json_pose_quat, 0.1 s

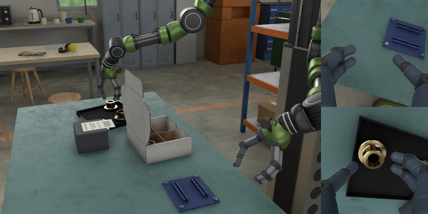R 646 -433 68, 0 14 -99, -56 82 12, 55, tips 0 -37 145, 12 36 147, -12 35 147. L 478 387 99, 69 9 -71, 16 -99 4, 62, tips 0 40 145, 12 -39 147, -12 -39 147. Base. Camera 977 989 562, -35 -86 -36, -92 38 -1
{"right": {"position": [0.646, -0.433, 0.068], "rotation": [0.020, -0.294, 0.953, 0.068], "gripper": 0.055, "thumb": [0.000, -0.037, 0.145], "index": [0.012, 0.036, 0.147], "middle": [-0.012, 0.035, 0.147]}, "left": {"position": [0.478, 0.387, 0.099], "rotation": [0.012, -0.922, -0.084, -0.378], "gripper": 0.062, "thumb": [0.000, 0.040, 0.145], "index": [0.012, -0.039, 0.147], "middle": [-0.012, -0.039, 0.147]}, "base": [0.000, 0.000, 0.000]}

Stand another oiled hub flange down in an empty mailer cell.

{"right": {"position": [0.647, -0.430, 0.045], "rotation": [0.020, -0.295, 0.953, 0.066], "gripper": 0.047, "thumb": [0.000, -0.032, 0.146], "index": [0.012, 0.031, 0.147], "middle": [-0.012, 0.030, 0.147]}, "left": {"thumb": [0.000, 0.040, 0.146]}}
